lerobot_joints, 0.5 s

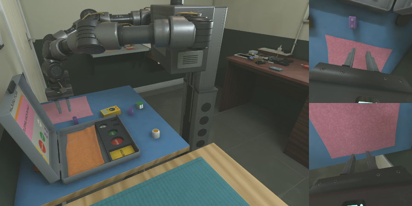R joints 94 4 -132 49 -58 29 -140, 670 -185 861, 0 0 -100, 98 20 0, 32. L joints 91 -10 -122 45 -66 23 71, 626 31 860, 0 0 -100, 98 19 0, 32. Torso joints 741. Base. Camera 399 891 1329, -23 -84 -49, -96 26 0
{"right_j1.pos": 93.5, "right_j2.pos": 4.0, "right_j3.pos": -132.3, "right_j4.pos": 48.5, "right_j5.pos": -57.8, "right_j6.pos": 29.4, "right_j7.pos": -139.6, "right_grip.pos": 29, "left_j1.pos": 90.7, "left_j2.pos": -10.2, "left_j3.pos": -122.4, "left_j4.pos": 44.9, "left_j5.pos": -66.1, "left_j6.pos": 23.1, "left_j7.pos": 71.1, "left_grip.pos": 29, "t1.pos": 740.8, "forward.pos": 0.0, "left.pos": 0.0, "turn_left.pos": 0.0}

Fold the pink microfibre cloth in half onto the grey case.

{"right_j1.pos": 86.8, "right_j2.pos": 2.0, "right_j3.pos": -132.0, "right_j4.pos": 40.3, "right_j5.pos": -56.9, "right_j6.pos": 28.4, "right_j7.pos": -143.2, "right_grip.pos": 29, "left_j1.pos": 85.0, "left_j2.pos": -12.7, "left_j3.pos": -126.0, "left_j4.pos": 37.9, "left_j5.pos": -62.8, "left_j6.pos": 23.5, "left_j7.pos": 69.1, "left_grip.pos": 29, "t1.pos": 741.4, "forward.pos": 0.0, "left.pos": 0.0, "turn_left.pos": 0.0}
